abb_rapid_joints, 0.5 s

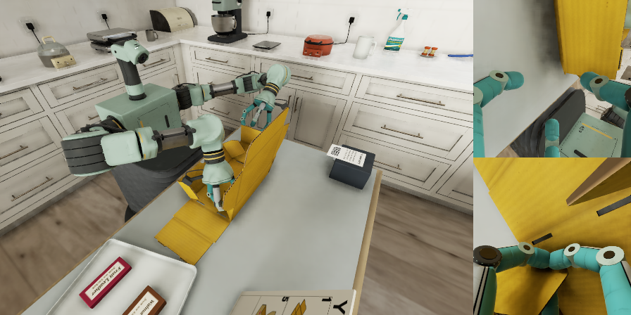R joints 120 25 -110 99 -125 107 99, 566 -169 19, 37 -28 -88, -35 84 -42, 0, tips 0 -9 131, 4 1 130, -10 3 132. L joints 94 54 -67 94 -78 99 -52, 469 173 97, -6 -76 -64, 37 -62 70, 70, tips 0 43 145, 37 -22 146, -38 -22 145. Torso joints 76. Base. Camera 812 -484 555, -41 64 -64, 84 54 -1
T_ROB_R: MoveAbsJ [119.7,25.2,-109.8,98.6,-125.2,106.9,99.4], vmax, fine, tool0;
T_ROB_R: g_MoveTo 0.2;
T_ROB_R: Set_thumb [0.0,-9.2,130.6];
T_ROB_R: Set_index [4.2,0.9,130.3];
T_ROB_R: Set_middle [-10.2,3.1,132.2];
T_ROB_L: MoveAbsJ [93.5,53.6,-66.6,93.9,-78.1,99.2,-52.2], vmax, fine, tool0;
T_ROB_L: g_MoveTo 70.3;
T_ROB_L: Set_thumb [0.0,42.9,145.4];
T_ROB_L: Set_index [37.3,-21.6,145.6];
T_ROB_L: Set_middle [-37.6,-21.8,145.1];
Set_torso [76.0];
Set_base [0.0,0.0,0.0];

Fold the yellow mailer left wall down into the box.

T_ROB_R: MoveAbsJ [116.3,26.4,-108.0,92.8,-119.1,106.0,93.4], vmax, fine, tool0;
T_ROB_R: g_MoveTo 8.0;
T_ROB_R: Set_thumb [0.0,5.7,119.5];
T_ROB_R: Set_index [-12.3,-7.5,111.6];
T_ROB_R: Set_middle [13.9,-7.8,110.3];
T_ROB_L: MoveAbsJ [86.8,52.2,-63.1,94.3,-73.4,91.9,-56.7], vmax, fine, tool0;
T_ROB_L: g_MoveTo 71.2;
T_ROB_L: Set_thumb [0.0,44.0,146.0];
T_ROB_L: Set_index [37.7,-21.5,145.5];
T_ROB_L: Set_middle [-38.6,-22.2,145.6];
Set_base [0.1,0.2,0.0];
